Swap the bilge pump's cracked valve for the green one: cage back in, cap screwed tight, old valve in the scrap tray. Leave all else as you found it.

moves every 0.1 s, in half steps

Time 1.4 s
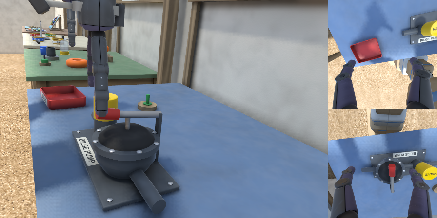C520 R476525342500600500465500594126t500426646i500574647e469446286 L434515433500600500535500406126t500575646i500426647e379440436

R498498497 L498496497
R501494487
R507488470
R513482449e509484454
R519480432e504476439
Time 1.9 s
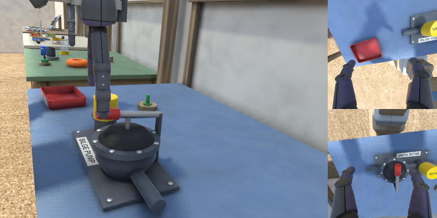C520 R478523336500600500465500594126t500426646i500574647e471444281 L434514433500600500535500406126t500575646i500426647e379440436

R522478418e504476427
R524476410e507484420 L499498498
R526478406e507490420
R528482405e501494419
R526486406e499496423
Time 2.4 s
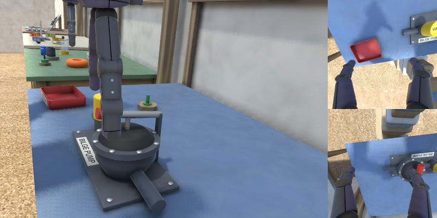C520 R486518311500600501465499594126t500426646i500574647e472440259 L435515433500600500535500406126t500575646i500426647e379440436

R523490412e497500431
R522494425e496502444
R517496440
R509498461
R503498482
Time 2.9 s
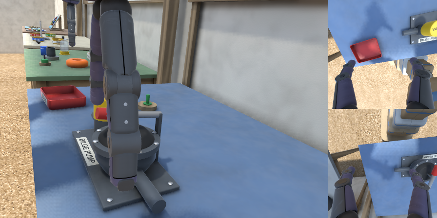C520 R490517296500600500465500594126t500426646i500574647e471441244 L435515433500600500535500406126t500575646i500426647e379440436

hold
hold
hold
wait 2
R498496497
hold
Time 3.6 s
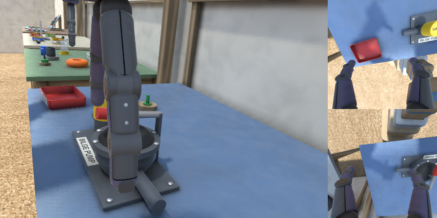C520 R490517296500600500465500594126t500426646i500574647e471440244 L435515433500600500535500406126t500575646i500426647e379440436

hold
hold
B503503501
B512510505
B523519509
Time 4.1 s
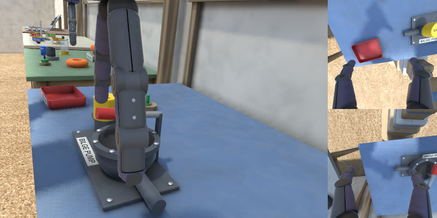C520 R492517299500600500464500593126t500426646i500574647e472440246 L435514435500600500536500407126t500575646i500426647e380440438

R501498506 B531526512
B534528513
B531525513
B523518509
B511510505
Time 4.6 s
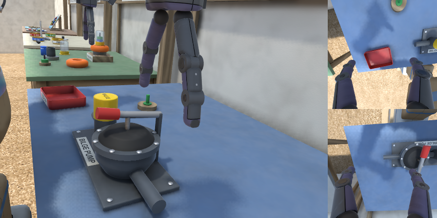C520 R503517322500600499461501592126t500426646i500574647e485440267 L441515456500600499540500408126t500575646i500426647e384440455

hold
hold
hold
hold
hold
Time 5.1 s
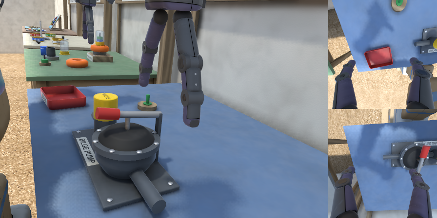C520 R503517321500600500461500592126t500426646i500574647e486440268 L440515455500600500540500408126t500575646i500426647e384440456

hold
hold
hold
L498496501499498498500
L494494506498496497500
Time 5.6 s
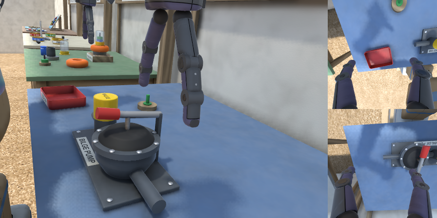C520 R503517321500600500461500592126t500426646i500574647e486440268 L440514455500600500540500408126t500575646i500426647e384440456

L489490512497494492500
L483486518495490489500e461506505
L479486523493488485500e452510506
L477486524489486483500e444518509
L477488524487484480500e437528513
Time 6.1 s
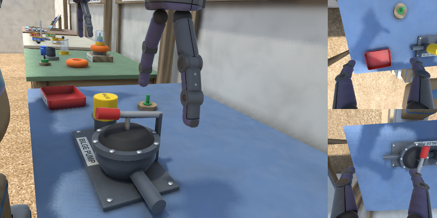C520 R503517321500600500461500592126t500426646i500574647e486440268 L436512460512599494548489413126t500575646i500426647e372444458

L479490523485486476500e434536515
L479494520481486474500e430548520
L483500511479488473500e436558521
L492506503475492471500e441568523
L503508493474498469500e452578525
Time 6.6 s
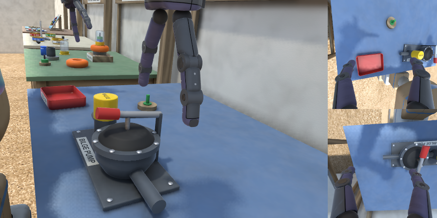C520 R503517321500600500461500592126t500426646i500574647e486440268 L433512464536591479551462423126t500575646i500426647e354458463

L513508483473504468500e463586528
L524508471474508469500e481590531
L536504459472514470500
L544498449475520471500e518584533
L549490439478524472500e533576531
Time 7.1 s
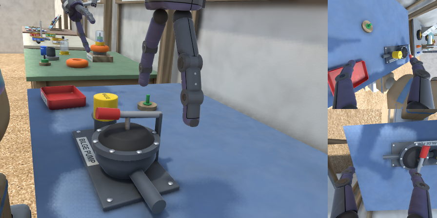C520 R503517321500600500461500592126t500426646i500574647e486440268 L442513455557567451526430434126t500575646i500426647e350481471

L554484428481530474500e552566534
L554478420487532475500
L550474417492534479500e570540525
L541468415496534482500e575524522
L535468419499534484500e575508519
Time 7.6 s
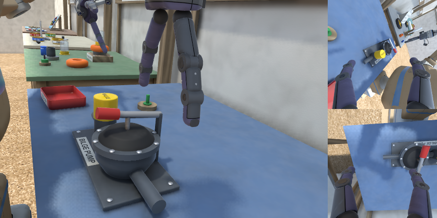C520 R503517321500600500461500592126t500426646i500574647e486440268 L455507434550551430492422438126t500575646i500426647e366493479

L527472422503532486500e568494512
L522474425506530487500e565486506
L514476435508524490500e554480504
L509480443507522493500e549476500
L505486452508518495500e542478500
